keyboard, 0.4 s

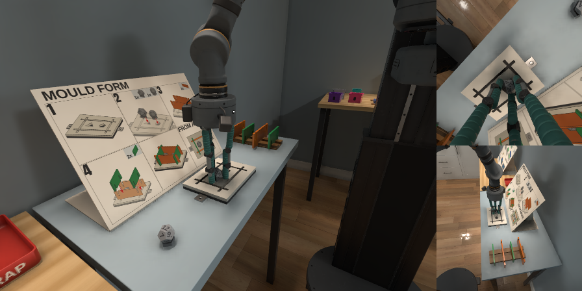R -13 276 471, 0 100 0, -53 0 -85, 30. Camera 307, -1 39 92, 100 3 0

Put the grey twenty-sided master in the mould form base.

> z15
